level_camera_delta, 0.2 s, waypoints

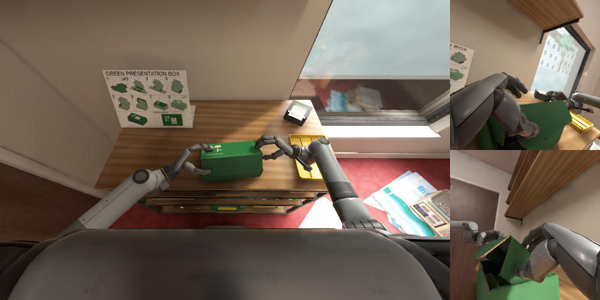R 155 564 341, -91 38 -15, -41 -76 50, 38, tips 17 21 123, 26 76 125, 6 75 125, -15 73 121. L -66 521 275, 90 42 9, -9 38 -92, 71, tips 17 -3 124, 28 -90 125, 6 -90 124, -16 -90 121. Base. Head 0 58. Camera 1490, 0 85 53, 100 0 0

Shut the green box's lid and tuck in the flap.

R499501500500500500499t500501500i500500500m500499500r500499500 L511503499500489500501t500500500i500500500m500500500r500500500 E501500
